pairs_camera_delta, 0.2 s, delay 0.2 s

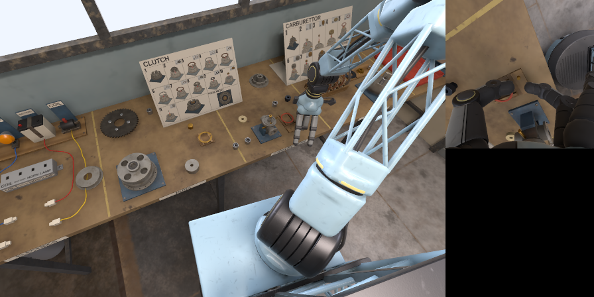R 354 -121 1009, 0 52 85, -11 85 -52, 18, tips 0 -22 158, 30 125 157, 0 19 160, -30 125 157. Camera 835, 0 -53 -85

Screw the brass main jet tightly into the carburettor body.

position x=+0 y=+14 z=+22 grip=+1 thumb thumb_x=+0 thumb_y=+0 thumb_z=+0 index index_x=+0 index_y=-1 index_z=+1 middle middle_x=+0 middle_y=-1 middle_z=+0 ring ring_x=+0 ring_y=+0 ring_z=+0
